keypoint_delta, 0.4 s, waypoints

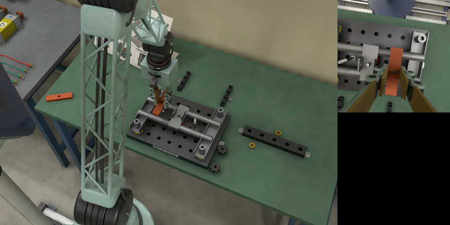R -78 1207 909, -2 100 0, -90 -2 44, 29. Base. Camera 1368, -3 82 57, 100 4 0

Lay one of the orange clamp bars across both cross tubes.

R500502499494500504513501494 B500500500
